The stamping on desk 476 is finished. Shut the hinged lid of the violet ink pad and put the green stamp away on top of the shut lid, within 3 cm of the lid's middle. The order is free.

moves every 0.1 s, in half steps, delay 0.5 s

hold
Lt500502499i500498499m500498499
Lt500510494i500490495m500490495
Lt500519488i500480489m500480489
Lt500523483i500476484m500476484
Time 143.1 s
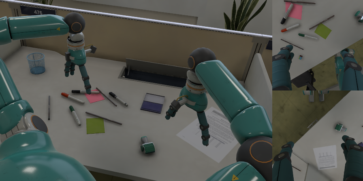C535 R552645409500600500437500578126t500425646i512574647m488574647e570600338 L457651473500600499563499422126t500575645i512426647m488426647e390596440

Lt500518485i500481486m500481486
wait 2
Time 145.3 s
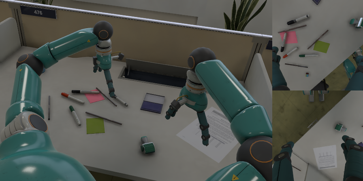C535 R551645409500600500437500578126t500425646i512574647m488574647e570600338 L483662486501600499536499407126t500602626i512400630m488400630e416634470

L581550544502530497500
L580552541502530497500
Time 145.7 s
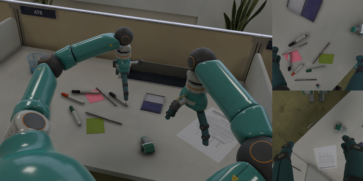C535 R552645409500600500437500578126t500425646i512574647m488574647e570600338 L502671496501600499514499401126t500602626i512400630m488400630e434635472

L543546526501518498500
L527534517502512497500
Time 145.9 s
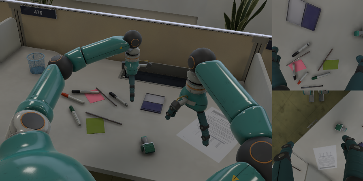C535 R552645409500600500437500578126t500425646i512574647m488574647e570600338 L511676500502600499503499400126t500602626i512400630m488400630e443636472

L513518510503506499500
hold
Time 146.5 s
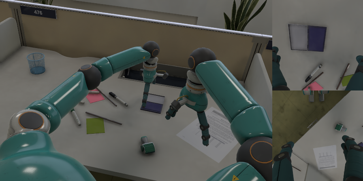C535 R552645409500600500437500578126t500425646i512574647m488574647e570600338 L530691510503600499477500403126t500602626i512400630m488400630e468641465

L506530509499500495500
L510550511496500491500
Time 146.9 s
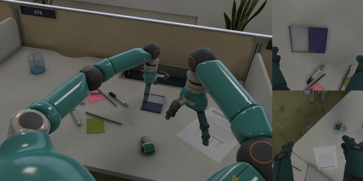C535 R552645409500600500437500578126t500425646i512574647m488574647e570600338 L530692510504600500476501403126t500602626i512400630m488400630e469641465

L506552509
L504538505
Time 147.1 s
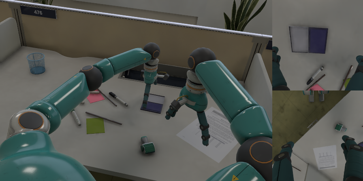C535 R552645409500600500437500578126t500425646i512574647m488574647e570600338 L531693511504600500476501403126t500602626i512400630m488400630e469641465

L503526502
hold
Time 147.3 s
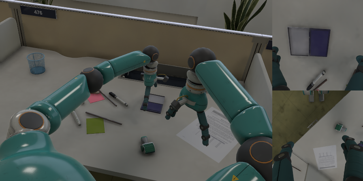C535 R552645409500600500437500578126t500425646i512574647m488574647e570600338 L532698512508600499476500403126t500602626i512400630m488400630e470644465

L500508500m500497498
hold
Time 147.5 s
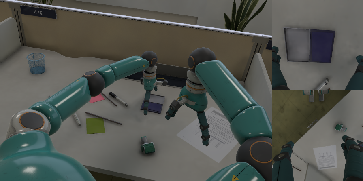C535 R552645409500600500437500578126t500425646i512574647m488574647e570600338 L533704513510599498476500403126t500602626i512400630m488400630e472647464

Lm500497498
L498504499t500496504i500505503m500505503
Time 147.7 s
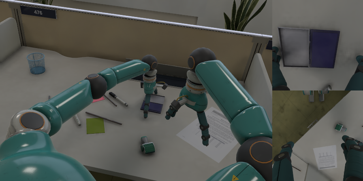C535 R552645409500600500437500578126t500425646i512574647m488574647e570600338 L533709514510599498476501403126t500602626i512400630m488400630e474648462

L498496499t500488510i500513508m500514509
L497490501i500513508m500514509
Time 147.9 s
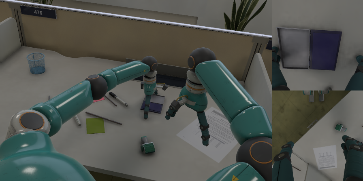C535 R551645409500600500437500578126t500425646i512574647m488574647e570600338 L534709514511599499477502403126t500602625i512400630m488400630e474649462

L497490498t500488510i500512508m500513508
L497492498t500487509i500510507m500512508
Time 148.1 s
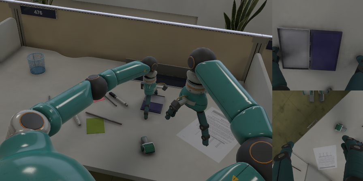C535 R551645409500600500437500578126t500425646i512574647m488574647e570600338 L534710514511599499476502403126t500602625i512400630m488397628e474649462

L497490501t500487509i500513508m500511507
L499490502t500486509i500513508m500513509
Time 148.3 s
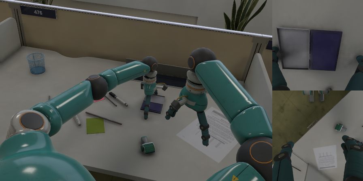C535 R552645409500600500437500578126t500425646i512574647m488574647e570600338 L534710514511599499476501403126t500602625i512400630m488397628e474649462

L500492500t500488508i500513506m500513508
L498492499t500488505i500512503m500513506
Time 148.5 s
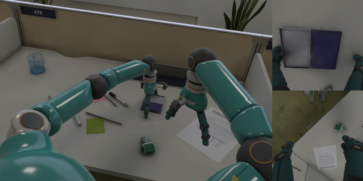C535 R552645409500600500437500578126t500425646i512574647m488574647e570600338 L533708514511599499476501403126t500596631i512408635m488405633e474648462

L497494501t500488503i500512501m500515503
L499496502t500493501i500509501m500513502
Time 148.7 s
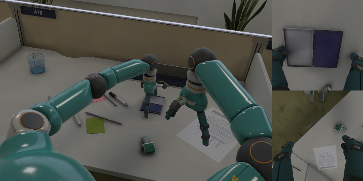C535 R552645409500600500437500578126t500425646i512574647m488574647e570600338 L533707514510599499476501403126t500591636i512413639m488410637e473648463

L500496500t500504498i500503501m500504501
Lt500499501i500505503m500502502
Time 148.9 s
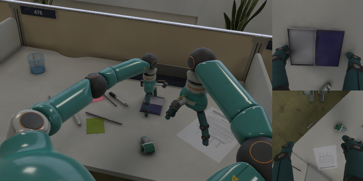C535 R552645409500600500437500578126t500425646i512574647m488574647e570600338 L533706514510599498476501403126t500584641i512420643m488416641e474647463

Lt500492504i500507503m500504503
Lt500488505i500508503m500506503
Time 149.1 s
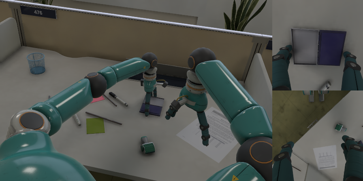C535 R552645409500600500437500578126t500425646i512574647m488574647e570600338 L533705514510599498476501403126t500578644i512428646m488423645e473647463

L500496500505500499500
L500492500511500497500t500486505i500512501m500510501
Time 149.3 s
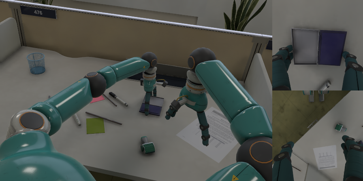C535 R552645409500600500437500578126t500425646i512574647m488574647e570600338 L533705514510599498476501403126t500577643i512429645m488429645e473646463

L498486496519500495500i500512502
L497480493527500493500t500486505m500509501
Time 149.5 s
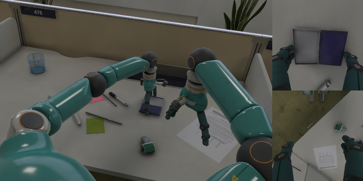C535 R552645409500600500437500578126t500425646i512574647m488574647e570600338 L533705514510599498476501403126t500579643i512430646m488429646e473646463

L496480491530500493500i500510502m500507502
L496484488530500493500
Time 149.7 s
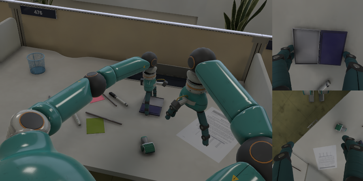C535 R552645409500600500437500578126t500425646i512574647m488574647e570600338 L533704514510599498476501403126t500578644i512430647m488429647e473646463

L497488486530500493500t500487505i500511502m500509502
L497492486527500493500
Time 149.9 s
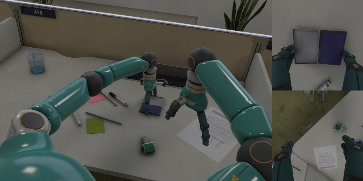C535 R552645409500600500437500578126t500425646i512574647m488574647e570600338 L533704514511599502476505403126t500577644i512431647m488430647e468647465

L497494489522500495500
L496498491516500496500t500493502i500508501m500507501
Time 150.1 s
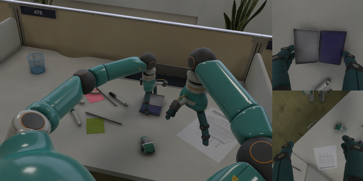C535 R552645409500600500437500578126t500425646i512574647m488574647e570600338 L533701513514598512476515404126t500576645i512432646m488432646e460647468

L497498493515500498500t500495501m500505501
L498500492515500498500t500501499i500502500m500501500
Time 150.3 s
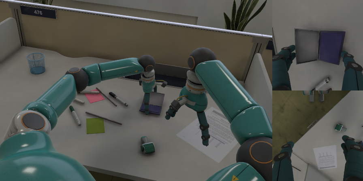C535 R552645409500600500437500578126t500425646i512574647m488574647e570600338 L532699512517596524477527407122t500573646i512434647m488433647e454647470

L498500492513500498500t500501499i500502500m500501500
L498502492508500498500t500500499i500502500m500502500
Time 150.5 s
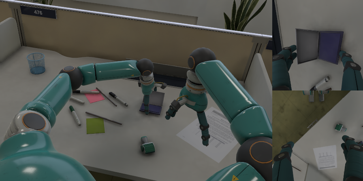C535 R551645409500600500437500578126t500425646i512574647m488574647e570600338 L532697511519592534478538410116t500569648i512437647m488435647e449646471

Lt500499499i500504500m500504500
Lt500498499i500504500m500505500
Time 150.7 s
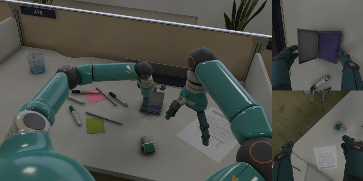C535 R552645409500600500437500578126t500425646i512574647m488574647e570600338 L532697510521589540479544413111t500567649i512439647m488437648e446646471

Li500505500
L500502500t500498499i500505500m500504499
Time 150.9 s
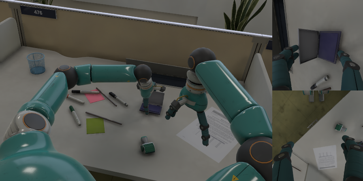C535 R552645409500600500437500578126t500425646i512574647m488574647e570600338 L532696509522586545479549416109t500566649i512441647m488439648e444646472

L500502500t500498500i500505500m500504500
L501502505497498501500t500499499i500501500m500501500
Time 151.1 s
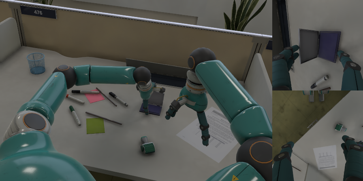C535 R552645409500600500437500578126t500425646i512574647m488574647e570600338 L531696508523585548479552417107t500565648i512442647m488440648e443646472

L501502510495498501500t500503499i500494500m500495500
L501504510489500503500t500504499i500490500m500492500
